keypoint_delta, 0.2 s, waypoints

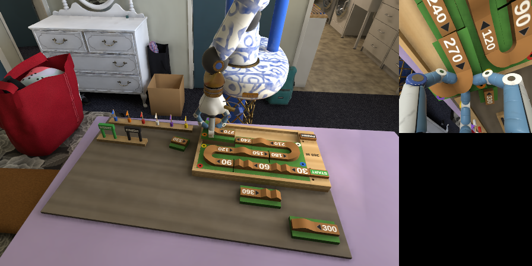R 43 527 637, -1 100 0, -89 -1 -45, 28, tips 0 -25 132, 18 11 131, -18 11 131. Base. Camera 594, 0 65 76, 100 0 0

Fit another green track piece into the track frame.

R501503496487500498515501509t500508495i498492497m502492497 B500500500
